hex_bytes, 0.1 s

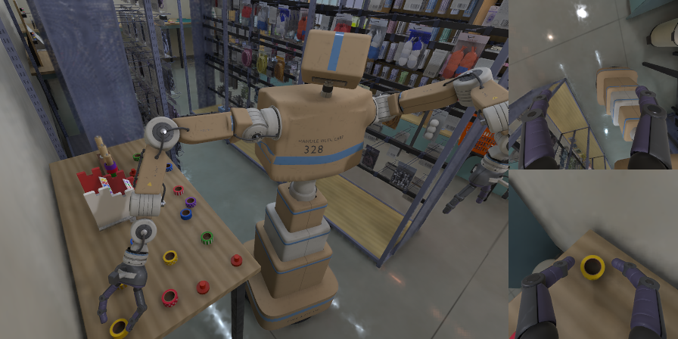R -320 727 292, -18 67 -72, -97 0 25, 57, tips 0 -37 146, 0 37 146. L 684 538 575, 0 100 0, -94 0 -34, 126, tips 0 75 146, 0 -74 147. Base. Camera 772, 3 60 80, 100 -5 0

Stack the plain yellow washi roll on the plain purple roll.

7A97FE84A8008008009E38008208008007D9801800800800800800800000800800800800800800800800800
